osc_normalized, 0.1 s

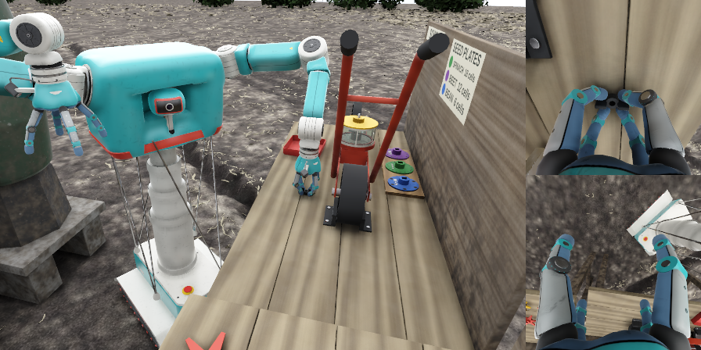R 318 -347 1017, 1 0 -100, 0 100 0, 126, tips 0 -73 123, 72 0 123, 0 72 123, -72 0 123. L 484 260 733, 1 0 -100, -18 -98 0, 21, tips 0 18 123, 20 0 123, 0 -16 124, -14 0 124. Base. Camera 1101 -482 1302, -66 59 -47, 66 75 1

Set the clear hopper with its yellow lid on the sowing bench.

[0.000, 0.000, 0.000, 0.000, 0.000, 0.000, -1.00, 0.000, 0.000, 0.000, 0.000, 0.000, 0.000, 0.000, 0.000, 0.000, 0.000, 0.000, 0.000, 0.002, 0.000, 0.007, 0.000, 0.000, 0.000, 0.04, 0.000, 0.054, 0.000, 0.051, 0.000, 0.003, 0.000, -0.049, 0.002, -0.052, 0.000, 0.002, 0.000, 0.000, 0.000]
